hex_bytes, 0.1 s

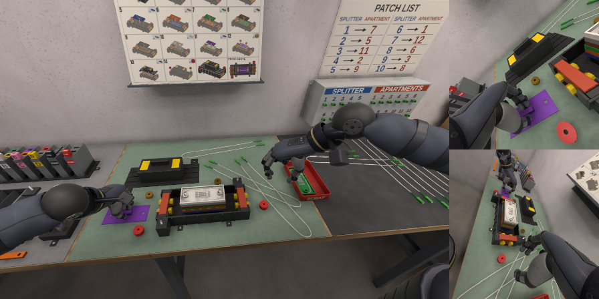R 156 379 353, 0 100 0, -91 -1 41, 38, tips 15 21 124, 24 74 125, 6 74 125, -10 40 66, -22 39 60. L -306 500 320, 0 100 0, 9 0 -100, 14, tips 15 -32 124, 24 -61 125, 6 -60 125, -10 -40 66, -21 -39 60. Base. Head -20 39. Camera 519, 0 62 78, 100 0 0

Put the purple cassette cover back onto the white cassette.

8008008008008008009B78008008008008008008008008008008008008008008007FF7FC803800800800E988017F180080181C801800811803800800800800800800800800800800800
